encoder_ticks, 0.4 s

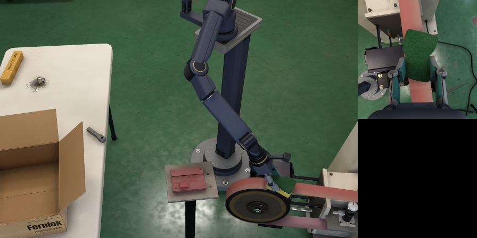R joints -16 105 63 68 -67 33 -47, 374 477 694, -25 48 -84, 89 46 0, 46. Camera 1256 800 1960, -51 -46 -73, -66 75 -1
1862,3238,2763,2825,1283,2422,1510,46

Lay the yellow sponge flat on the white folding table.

1777,3241,2763,2772,1289,2409,1548,44
